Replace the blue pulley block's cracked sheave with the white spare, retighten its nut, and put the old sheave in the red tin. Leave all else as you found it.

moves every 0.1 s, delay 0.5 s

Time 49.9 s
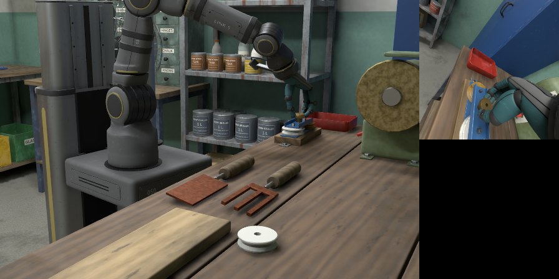C514 R561565564500600499585501553021t512524604i518558605m504558605e465494557

R500499498501453501500
R500500498500475501500
hold
hold
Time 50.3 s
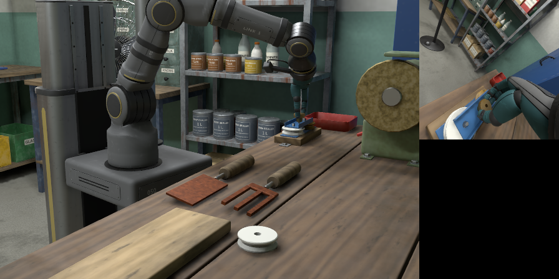C514 R561565564500600499520501598021t512523604i518556605m503557605e480500542

hold
Rt503514496i500491498m500495498
hold
R499499500
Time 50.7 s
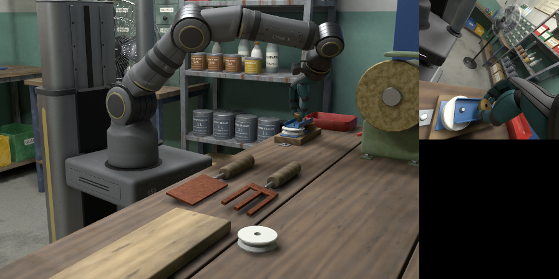C514 R562565563500600500469500595021t512523604i518556605m503557605e494511537

R499498500
hold
hold
hold
